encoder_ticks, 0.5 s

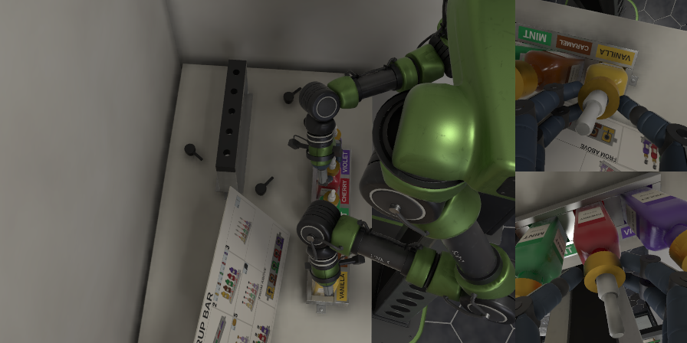R joints -39 -23 118 35 -84 133, 198 -32 188, -26 -11 -96, 3 -99 11, 38, tips 0 -28 145, 12 27 146, -12 28 147. L joints -9 -43 129 -25 -107 -68, 144 226 187, -10 -19 -98, -33 93 -15, 29, tips 0 23 144, 12 -26 146, -12 -20 146. Torso joints 837. Base. Camera 176 617 1548, 13 -39 -91, -96 -29 -1
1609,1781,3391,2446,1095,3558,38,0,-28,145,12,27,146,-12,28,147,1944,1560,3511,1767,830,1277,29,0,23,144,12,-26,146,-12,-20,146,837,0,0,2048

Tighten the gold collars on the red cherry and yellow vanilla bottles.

1501,1880,3316,2444,774,3163,41,0,-30,145,12,28,146,-12,28,146,1946,1559,3511,1768,831,1275,14,0,12,141,12,-11,142,-12,-15,144,837,0,0,2048
